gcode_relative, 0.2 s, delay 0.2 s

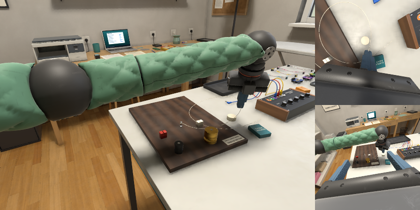R 739 -356 331, 58 75 -30, 80 -60 5, 110. L 1025 -202 87, 26 6 -96, 22 -98 0, 0. Camera 392 -188 381, 80 39 -46, 43 -90 -3

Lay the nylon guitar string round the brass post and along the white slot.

T1 G91 G1 X0.1 Y0.1 Z0.0
T2 G91 G1 X-10.4 Y1.5 Z30.7 A0.0 B-0.2 C1.0 S0.4
